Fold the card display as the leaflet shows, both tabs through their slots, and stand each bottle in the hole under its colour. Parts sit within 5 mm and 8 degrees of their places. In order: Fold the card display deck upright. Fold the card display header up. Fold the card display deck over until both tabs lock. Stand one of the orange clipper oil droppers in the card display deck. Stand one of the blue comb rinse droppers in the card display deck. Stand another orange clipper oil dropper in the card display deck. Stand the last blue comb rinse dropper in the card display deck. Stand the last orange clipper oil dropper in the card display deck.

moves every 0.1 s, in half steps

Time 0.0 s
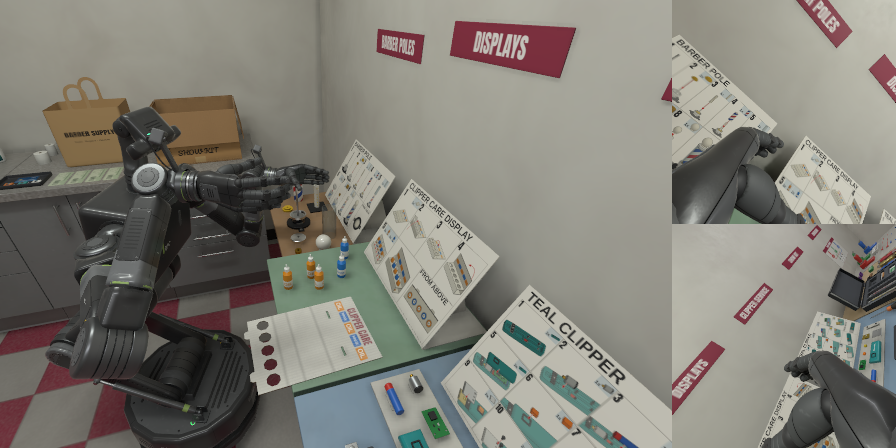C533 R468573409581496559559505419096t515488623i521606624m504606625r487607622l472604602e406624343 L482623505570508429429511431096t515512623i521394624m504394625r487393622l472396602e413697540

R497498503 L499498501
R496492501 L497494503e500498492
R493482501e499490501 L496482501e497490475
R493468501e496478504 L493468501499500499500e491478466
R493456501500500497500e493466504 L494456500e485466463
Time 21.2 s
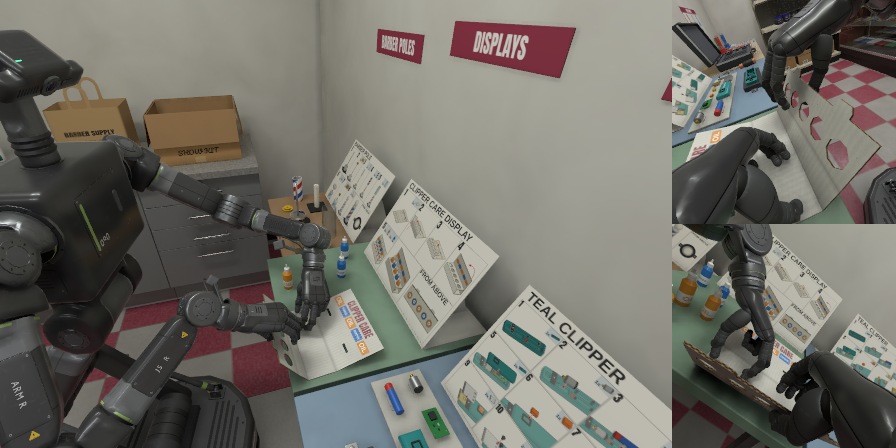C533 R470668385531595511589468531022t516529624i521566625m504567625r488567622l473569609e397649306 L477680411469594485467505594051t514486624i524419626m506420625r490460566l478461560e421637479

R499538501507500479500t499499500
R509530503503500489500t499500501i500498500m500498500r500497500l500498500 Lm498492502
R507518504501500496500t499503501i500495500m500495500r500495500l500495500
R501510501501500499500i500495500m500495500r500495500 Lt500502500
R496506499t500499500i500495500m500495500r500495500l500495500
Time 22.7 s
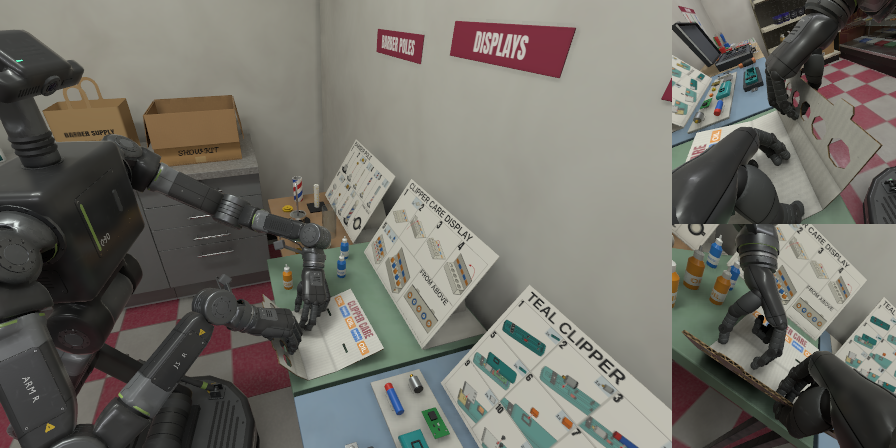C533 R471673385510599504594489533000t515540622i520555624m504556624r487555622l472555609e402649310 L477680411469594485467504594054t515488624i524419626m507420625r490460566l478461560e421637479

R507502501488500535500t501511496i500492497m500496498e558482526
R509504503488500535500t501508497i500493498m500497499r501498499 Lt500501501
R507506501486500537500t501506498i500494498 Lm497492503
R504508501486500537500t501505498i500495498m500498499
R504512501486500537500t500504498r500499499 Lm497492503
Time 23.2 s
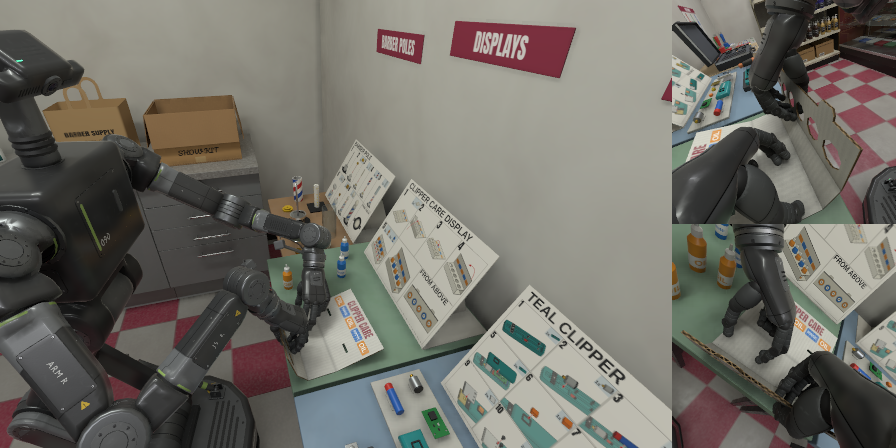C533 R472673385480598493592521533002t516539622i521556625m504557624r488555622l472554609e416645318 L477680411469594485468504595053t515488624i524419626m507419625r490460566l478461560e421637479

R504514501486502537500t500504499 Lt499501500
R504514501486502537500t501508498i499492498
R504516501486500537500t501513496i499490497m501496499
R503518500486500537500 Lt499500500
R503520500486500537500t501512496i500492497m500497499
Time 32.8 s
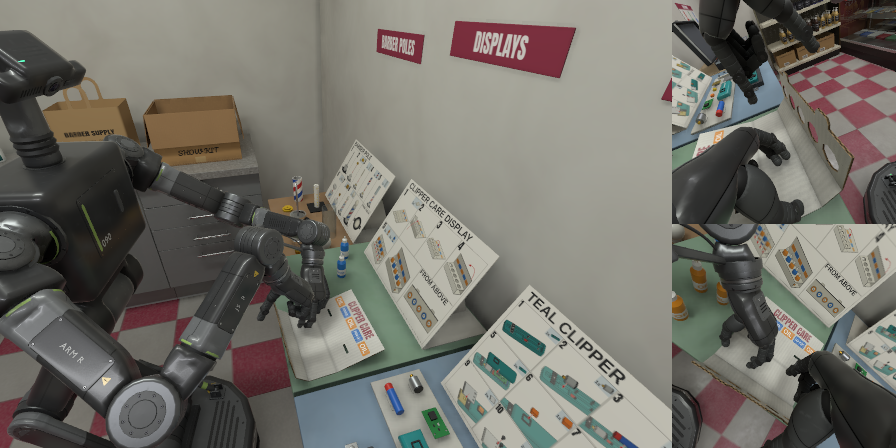C533 R474652386470595489590531531064t515493624i515599626m506544574r490540566l479539560e432630321 L478678411473596489467502594052t515487625i524419626m506420626r490460566l478461560e420637481

R545514519t500514495i500491500 L497498500510500470500
R558518523501500496500t500513488 L497496500510500467500
R565518528t500512484i499493491 L500498500511500466500
R572520529501500496500t500505491i500490485 L500498500511500466500
R575522529501500496500t500504493i501490483 L499498499511500466500
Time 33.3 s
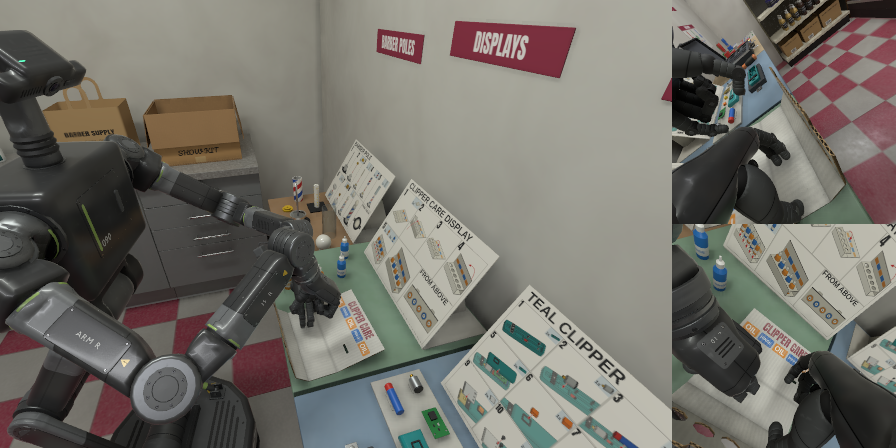C533 R490657392472595490590530532034t516514610i515583618m506544574r490540566l479539560e436628330 L479678411502600498468502595052t515487625i524419626m506420626r490460566l478461560e416639487

R578522529501500493500t500507497i500496502m500500499r500501499l500501499 L497500500510500465500
R577522530t500502498i499502502m500499500r500501500l500501500 L500498500510500465500
R572522529503500494500t500501501i500498498 L499500499511500466500
R570524526503500494500t500506500i502488490m500500498r500500498l500500498 L499500499511500466500
R561528523t500499499i500500495m500501500r500500501l500499500 L499502499511500466500
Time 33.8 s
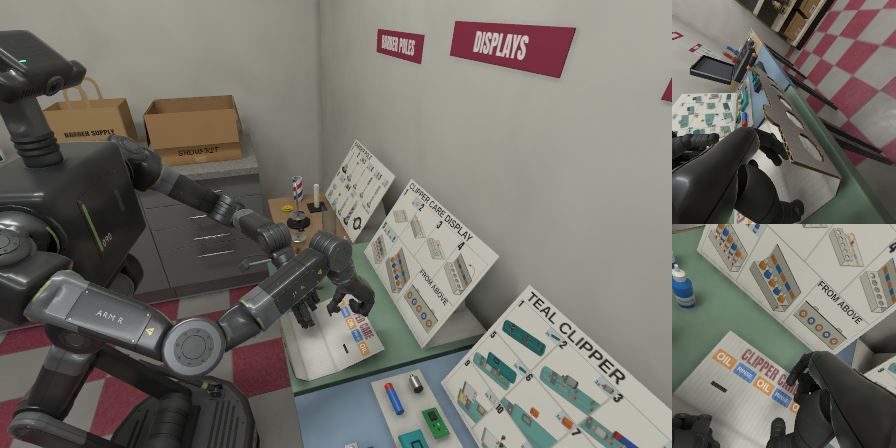C533 R510664400475596492591527532025t516518608i516575610m506543574r490540565l479540559e442623345 L480678411533594508469503595052t515487625i524419626m506420626r490460566l478461560e411643491

R548532519501500496500t500500499i500502500r500500501 L500500500510500467500
R537536514t500496499i499505499m500500502 L499506499507500473500
R526540508500500494500t500498500 L499514499505500480500
R511538506 L499516499
R501538501 L499512499
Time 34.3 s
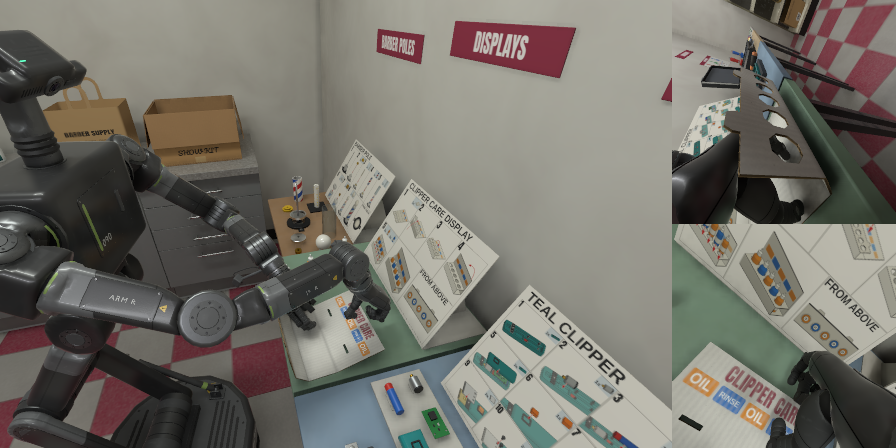C533 R520674403477597492591524533028t516517607i516577607m506544575r490540566l479539560e443620356 L481680411552585512470505595052t515487625i524420625m506420626r490460566l478461560e406647491

R494534497 L499512501
R490528496t500502500i500498500
R486516494t500503500m500500499r500500499
R480502492t500502500m500500499r499500500
R479488490501500499500t500502499i500498499 Li502498500
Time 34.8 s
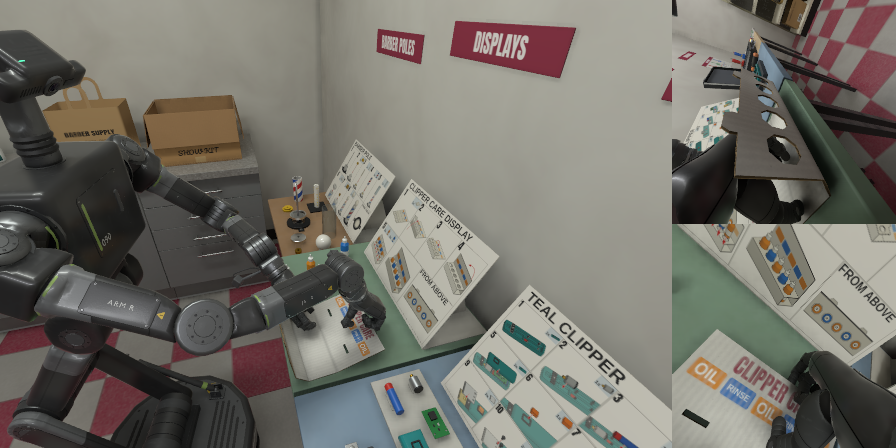C533 R517680403478597492591524533026t516519607i516576607m506544574r490540566l479539560e441625353 L481680411552584511470506595051t515487625i523421625m506420626r490460566l478461560e405647491

R480476492503500497500t501507498i501493498m500500498r500500498l500501498 Li502497500
R484470493503500494500t501513496i502486495m500500497r500500497l501500497e497504466
R486470494503500494500t502514496i503484494m500500497l501501497e497502469
R484468496503500494500t501513496i503483493m500500497r500500497l501501497e495504470
R480468495504500493500t501507499i502487495m500500497r500500497 Li501497501
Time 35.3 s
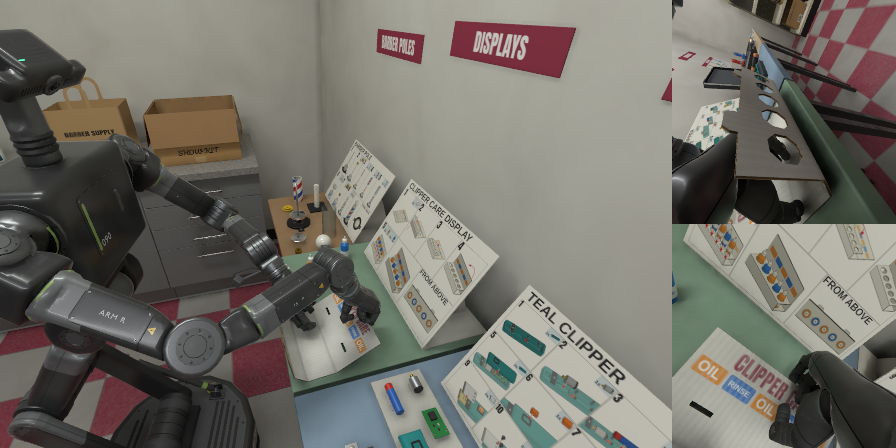C533 R514673401483598494593518533006t517534602i517568606m506543569r490540563l479540556e440627345 L481680411552584511470506595052t515487624i524421625m506420626r490460566l478461560e405647491

R474466495504500493500i502489495m500500497l500500498
R469464492503500491500t500500501i501493496m500500497r500500497l500500498 Li501496501
R465464490503500491500i501494496m500500497l500501498
R460466489504498490500t500498500i501497498m500501498r500501497l500501498
R457468486506498491500t501508497i502486496r500501497l500501498
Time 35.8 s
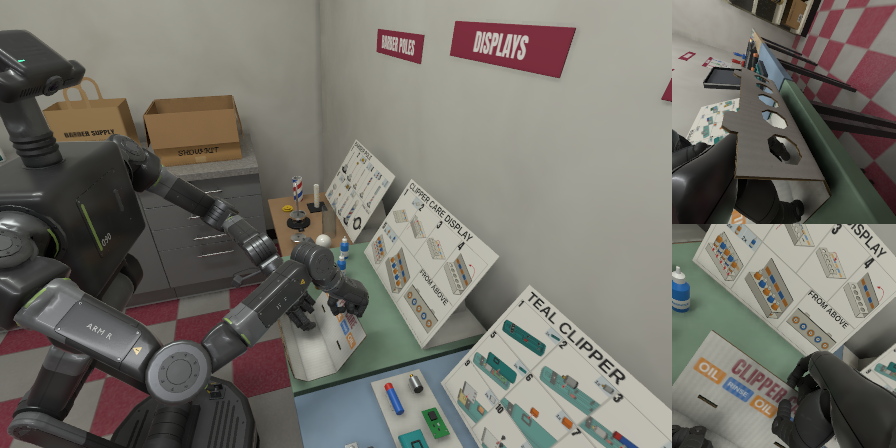C533 R507664399492600497594509533001t518537603i519561603m506544563r490541558l478541553e436630335 L481680411552584511470506595052t515487624i523421625m506420626r490460566l478461560e405647491

R456470485504500490500t502510496i502488497m500501499l500501498 Li502495501
R453476485503500491500t502512496i502488496m500501499r500501498
R450482485503500494500t502512494i503489494
R459488488503500494500r500502499
R469492489t502516490i503484491m500500501
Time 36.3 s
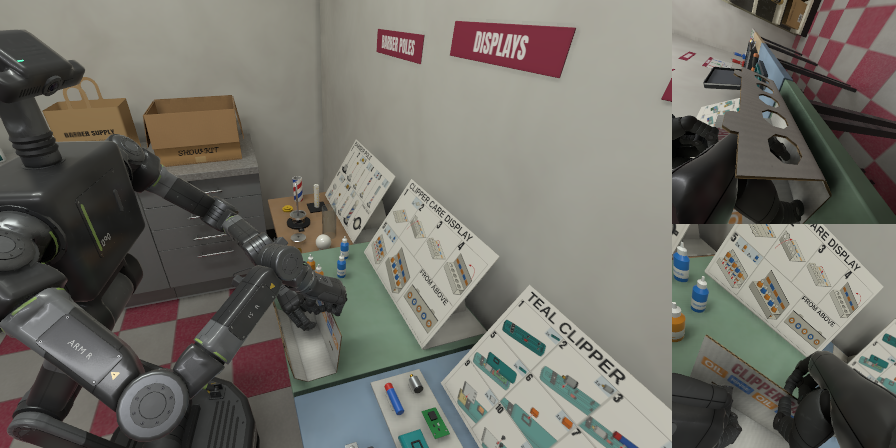C533 R496659395499600500594501533000t518541604i519556605m506545562r490542556l478542551e430634324 L481680411552584511470506595052t515487624i523421626m506420626r490460566l478461560e405647492

R483494495i503483490
Rt503517489i504483490 Li502494500
R499496501t502518487i503482488
hold
R499498501i504482488 Li502494500
R500504503
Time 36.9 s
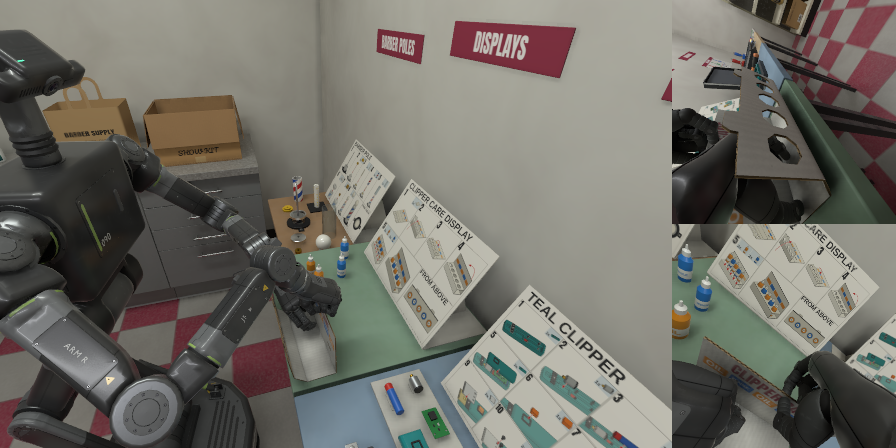C533 R494658394500600500594500533000t518541605i519555607m506545563r490543555l478542551e429634323 L481680411552584511470506595052t515487624i524420625m506420626r490460566l478461560e405647492

R503510503 L499508504
R501514501 L497498506503496503500
R499516501 L494484509501494501500
R497518500 L490454513497488500500e502494513
R496516499499500501500 L485428519492482500500i499502500m500499500
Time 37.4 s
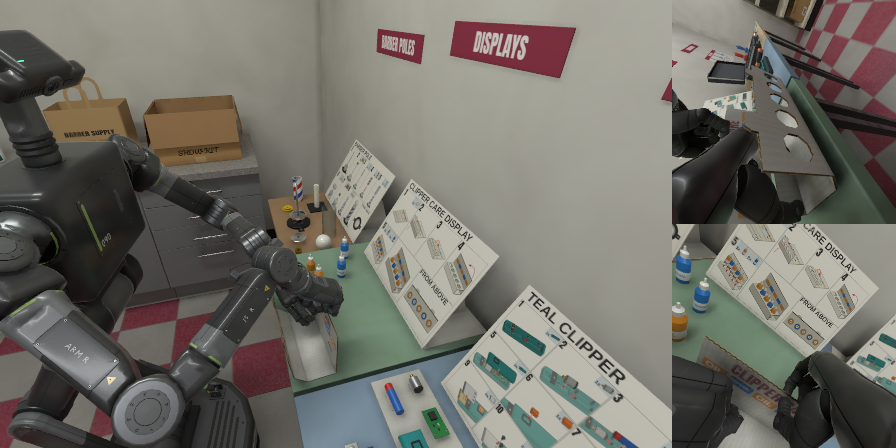C533 R495659394501600501594499533000t518541605i519555606m506545563r490543555l478542551e429634323 L480674414551585514464507593055t515487625i525414625m506420626r490460566l478461560e405647493

L476422516487476499500i498504500
L468432513486470500500t500501500
L462446510484468499500
L460460506484466499500t500501500m500499500
L462468505484466499500
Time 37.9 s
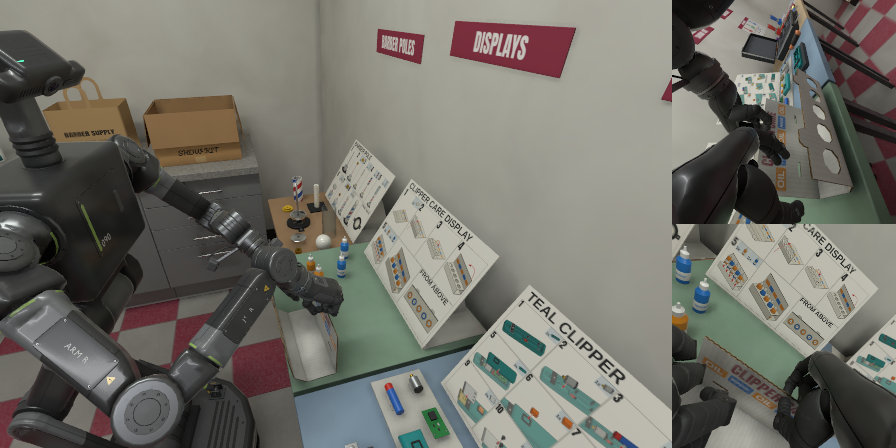C533 R495659394501600501594499533000t518541605i519555606m506545563r490543555l478542551e429634323 L471659416548586515440520578054t515488624i524418625m506418626r490460566l478461560e400650492

L460468503484466499500t500501500i500499500
L460472500484466499500
L462476493484466499500t500501500m500499500
L464480485484466499500t500501500
L466484478484466499500t500501500i500499500
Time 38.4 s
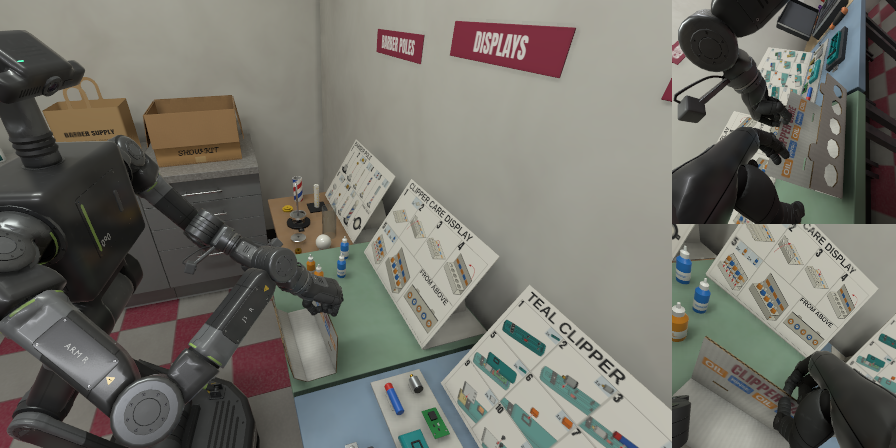C533 R495659394501600501594499533000t518541605i519555606m506545563r490543555l478542551e429634323 L461653415544588516420530551056t515489624i524417625m506417626r490460566l478461560e393658482

L466492469484468499500
L467496462484468499500t500501500m500499500
L468498455484466499500
L471500452484466499500t500501500i500499500m500499500
L471502452484466499500t500501500e491502435
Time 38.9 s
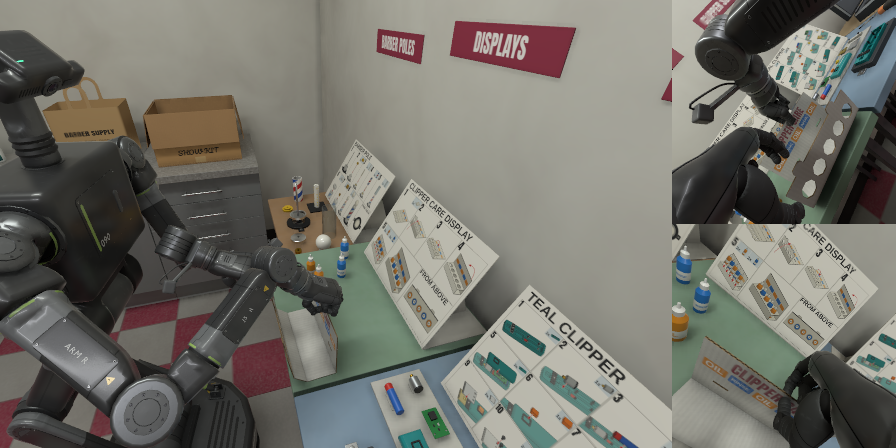C533 R494659394501600501594499533000t518541605i519555606m506545563r490543555l478542551e429634323 L452652404540590515409537520058t515490624i524416625m506416626r490460566l478461560e387664462

L471504452484466499500t500501500i500499500m500499500e505494446
L478510456483468497500e511492455
L485514463484470499500e514492463
L493510479492480500500e534486488
Le554478514
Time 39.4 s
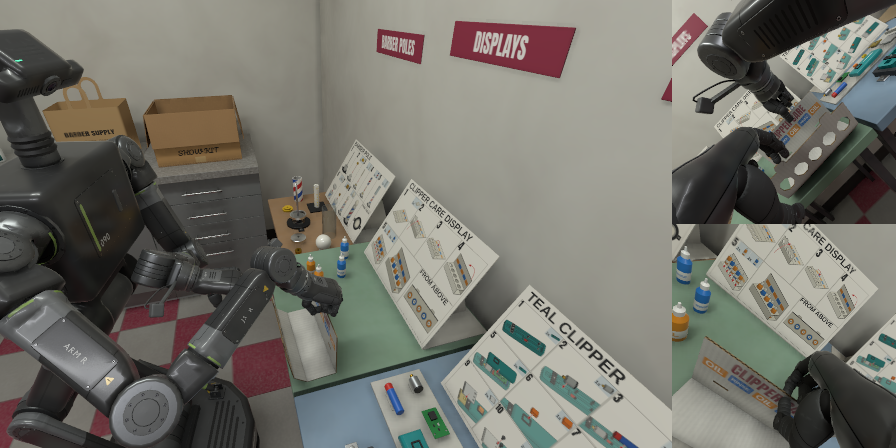C533 R494659394501600501594499533000t518541605i519555606m506545563r490543555l478542551e429634323 L447655395538592514408539493059t515490624i524416625m506416626r490460566l478461560e390661452

R497516500 Le564472529
Le563468528
Le558468523
L501506499497496500500t500501500i500499500m500499500e540478511
L507526490490484499500e508494491
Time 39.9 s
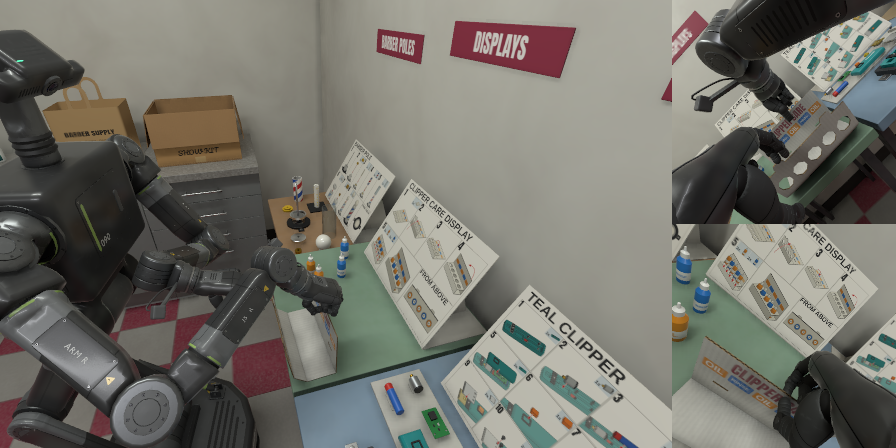C533 R494659394501600501594499533000t518541605i519555606m506545563r490543555l478542551e429634323 L448656394538592514409539490060t515491624i524415625m506415626r490460566l478461560e405654457

L515542487486474500500e496500479
L525546488486474500500e500498483
L535534498490480499500e516490496
L540512508494490500500e531480508
L543494517497496500500e538472518
